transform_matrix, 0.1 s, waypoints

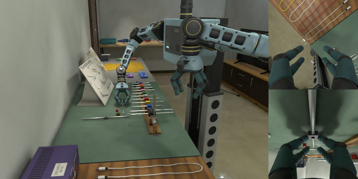R 332 -251 29, 18 62 -76, -96 28 0, 22, tips 18 -19 130, 19 19 131, -19 19 130, -19 -19 130. L 295 408 313, -2 1 -100, 56 -83 -2, 50, tips 19 33 131, 19 -33 131, -19 -33 131, -19 33 131. Base. Camera 734 1026 579, -34 -88 -33, -93 36 -1
right matrix: -0.212 -0.960 0.183 0.332 -0.731 0.280 0.623 -0.251 -0.649 -0.002 -0.761 0.029; gripper: 0.022; thumb: 0.018 -0.019 0.130; index: 0.019 0.019 0.131; middle: -0.019 0.019 0.130; ring: -0.019 -0.019 0.130
left matrix: 0.828 0.561 -0.017 0.295 0.561 -0.828 0.007 0.408 -0.010 -0.016 -1.000 0.313; gripper: 0.050; thumb: 0.019 0.033 0.131; index: 0.019 -0.033 0.131; middle: -0.019 -0.033 0.131; ring: -0.019 0.033 0.131
base: 0.000 0.000 0.000

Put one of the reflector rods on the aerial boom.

right matrix: -0.212 -0.959 0.186 0.331 -0.730 0.282 0.623 -0.251 -0.650 -0.003 -0.760 0.027; gripper: 0.005; thumb: 0.018 -0.010 0.128; index: 0.019 0.004 0.125; middle: -0.019 0.005 0.126; ring: -0.019 -0.005 0.126
left matrix: 0.829 0.559 -0.015 0.295 0.559 -0.829 0.008 0.409 -0.008 -0.015 -1.000 0.313; gripper: 0.051; thumb: 0.019 0.034 0.131; index: 0.019 -0.034 0.130; middle: -0.019 -0.032 0.131; ring: -0.019 0.032 0.131
